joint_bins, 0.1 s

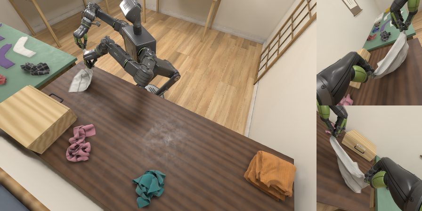R joints 117 54 -82 127 82 -70 53, 424 -112 233, 22 12 -97, 86 44 25, 0, tips 16 38 125, 21 52 126, 4 51 126, -13 47 122, -28 49 109. L joints 126 55 -92 128 83 -64 54, 424 109 233, 23 -11 -97, -86 45 -26, 0, tips 15 -43 123, 22 -49 125, 4 -46 125, -13 -47 122, -28 -49 109. Torso joints 245. Base. Camera 437 976 886, -31 -47 -83, -87 50 5

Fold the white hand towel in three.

128 128 128 128 128 128 129 0 128 128 128 128 128 128 128 128 128 128 128 128 128 128 128 128 129 128 129 128 128 128 0 128 128 128 128 128 128 128 128 128 128 128 128 128 128 128 128 118 136 133
